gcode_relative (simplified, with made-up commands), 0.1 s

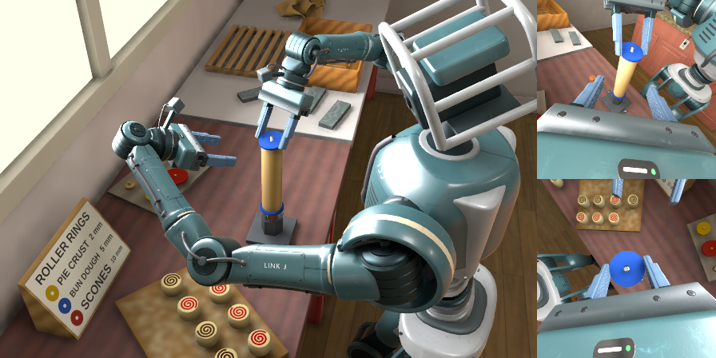R 410 -96 1140, 12 51 -85, 97 -23 -1, 57. L 485 -3 1146, -55 -72 -43, -79 61 1, 75. Base. Camera -38 861 1917, 33 -69 -65, -90 -43 0

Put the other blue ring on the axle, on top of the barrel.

T1 G91 G1 X-0.5 Y-0.7 Z-1.4 A1.2 B-0.7 C0.0 S46.6
